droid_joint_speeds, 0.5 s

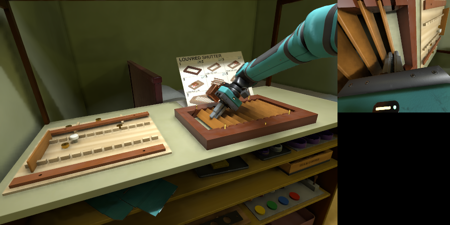R joints 3 5 107 42 86 -28, 645 119 39, -18 68 -71, -18 68 71, 5. Base. Camera -43 322 346, 93 -2 -37, -4 -100 -7

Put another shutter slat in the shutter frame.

[0.00, 0.01, -0.01, -0.01, 0.01, -0.01, 0.82, 0.000, 0.000, 0.000]
